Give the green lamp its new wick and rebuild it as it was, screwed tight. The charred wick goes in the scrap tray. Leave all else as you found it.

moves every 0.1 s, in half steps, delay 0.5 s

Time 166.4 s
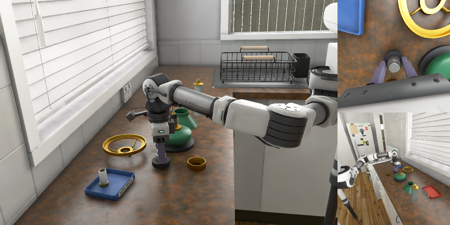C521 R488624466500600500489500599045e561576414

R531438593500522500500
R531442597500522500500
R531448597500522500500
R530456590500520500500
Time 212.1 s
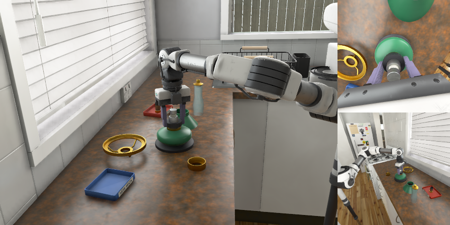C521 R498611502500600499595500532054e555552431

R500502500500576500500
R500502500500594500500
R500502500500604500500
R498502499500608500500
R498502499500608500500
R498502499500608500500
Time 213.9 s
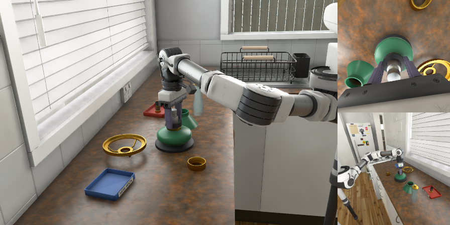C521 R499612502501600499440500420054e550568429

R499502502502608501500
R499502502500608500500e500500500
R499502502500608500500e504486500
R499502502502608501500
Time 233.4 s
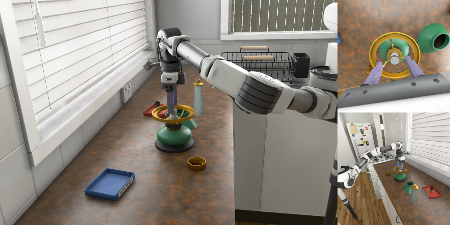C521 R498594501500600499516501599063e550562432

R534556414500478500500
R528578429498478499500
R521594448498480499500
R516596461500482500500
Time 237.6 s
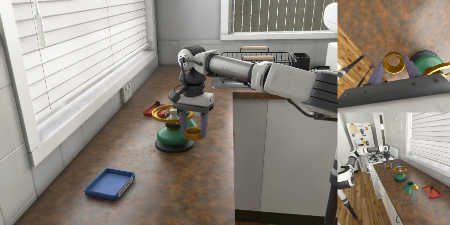C521 R513604466500600499408501539054e581555407

R488476532500394500500e478484525
R487478534500396500500e472496524
R485482537500396500500e471496525
R484486539500396500500e468498526
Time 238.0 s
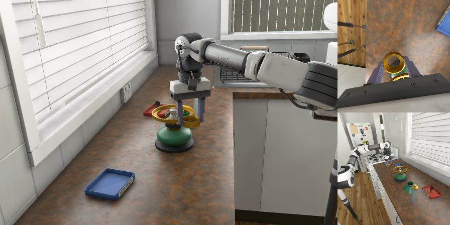C521 R511596471500600499406500466054e577552411

R485486542500394500500e474490529
R483488541500394500500e474494529
R483488541500394500500e471500530
R484488539500394500500e473496531
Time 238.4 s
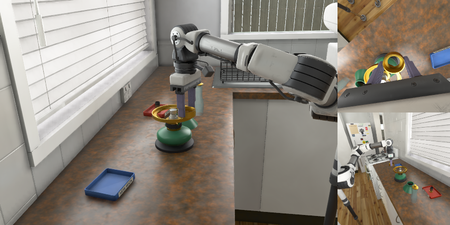C521 R508591477500600499456499410054e572549416

R484486539500396500500e474496532
R483486541499396502500e475492534
R484488544499394502500e474494536
R485492542500396500500e476496533
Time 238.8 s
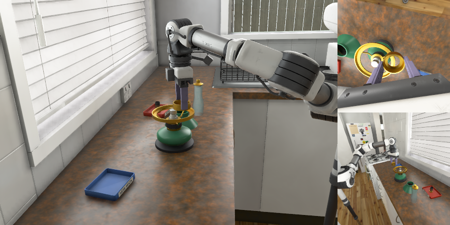C521 R505588486501600499530499405054e566548422

R487510534500410500500e482496527
R489530526500430500500
R494540515502460501500
R497540505502484501500
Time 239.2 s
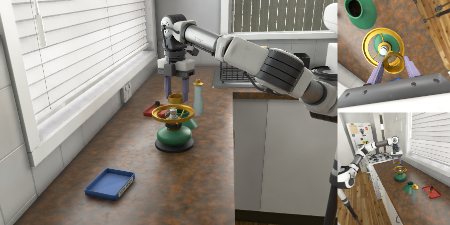C521 R501585494500600499587499451054e560547429

R500526500
R500510500
hold
hold
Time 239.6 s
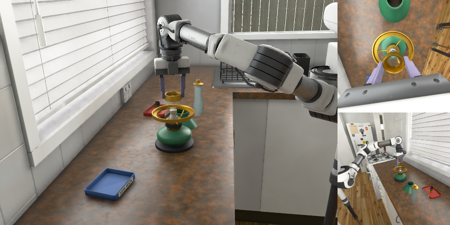C521 R498587501500600499599500514054e556546435

hold
R501508498
R501520498
R501532498
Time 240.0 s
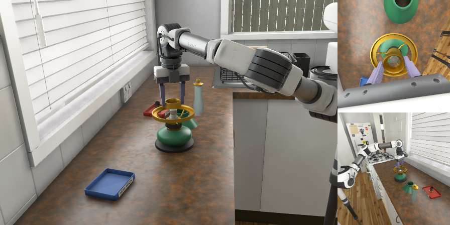C521 R498593502500600500598500521054e556548434

R500538500
R500534500
R500526500
R500520500
R499516497
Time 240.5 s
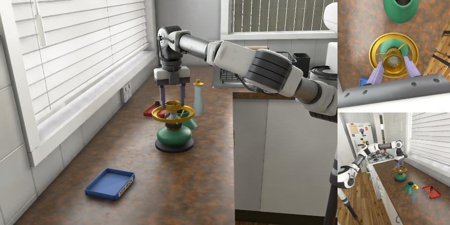C521 R498595502500600500598500521054e556548433

R498510499
hold
hold
R498506499498522499500
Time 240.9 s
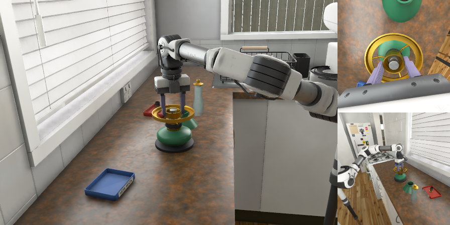C521 R498602502500600500598500520054e555551432

R498506499500548500500
R498506499500578500500
R498506499500600500500
R498506499500612500500
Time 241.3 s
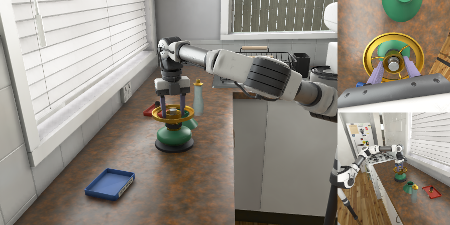C521 R498603502500600500598500520054e555552432

R498506499499614502500e486538497
R498506499499614502500
R498506499500614500500
R496506498499614502500
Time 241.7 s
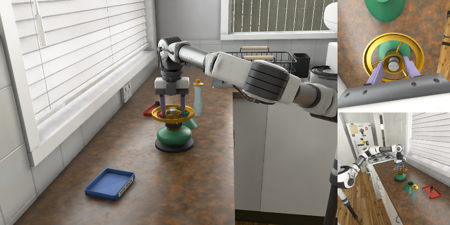C521 R498603502500600500598500480054e554554431

R496506498499614502500e501502498
R496506498502614501500
R496506498502614501500
R498506499502616501500e498506499
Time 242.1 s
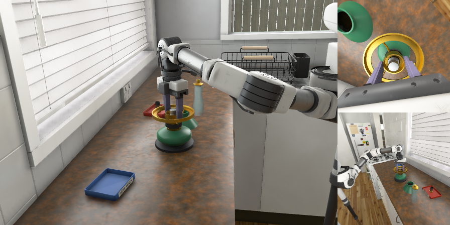C521 R499603502501600500553499415054e551561431

R497506501502616501500e504494497
R497506501502614501500
R497506501502614501500e502502496
R497506501502614501500e504496497
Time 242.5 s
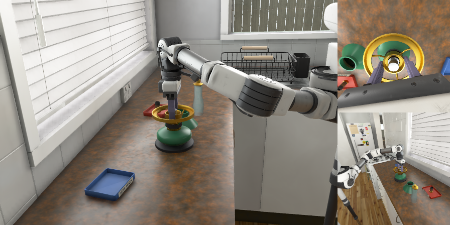C521 R499603502501600499475499403054e551563431

R498506499502614501500
R497506501502616501500e498506499
R497506501503616499500e501500498
R498506499503614499500
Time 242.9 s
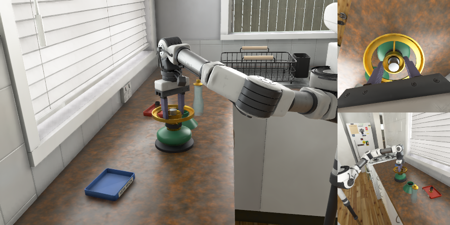C521 R498603502500600499412500453054e550564431

R500506500503614499500e497514496
R500506500501614498500e504496497
R500506500501614498500
R500506500501616498500e499508497
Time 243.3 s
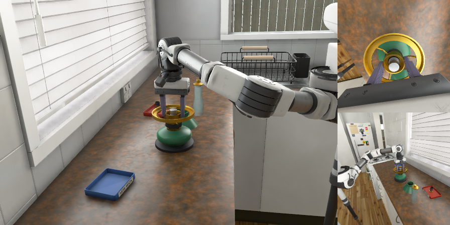C521 R498603502500600499405500532054e550564431

R500506500501616498500e501500498
R500506500501614498500
R500506500500610500500e496514500
R499506497500592500500
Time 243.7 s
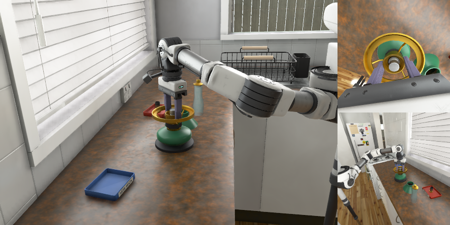C521 R498603502500600499458501591054e551563431

R499506497500568500510
R499506497500536500509
hold
hold
